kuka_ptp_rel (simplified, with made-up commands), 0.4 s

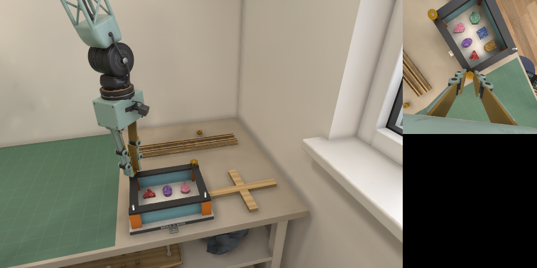R joints -5 38 126 -1 17 81, 635 55 907, 0 -1 -100, -96 -26 0, 24. Torso joints 167. Base. Camera 263 -578 1404, 65 58 -48, 66 -75 -3

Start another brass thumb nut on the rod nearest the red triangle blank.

PTP_REL {A1 0.00, A2 -0.01, A3 0.08, A4 0.27, A5 -0.16, A6 35.36}
GRIP(0.0)
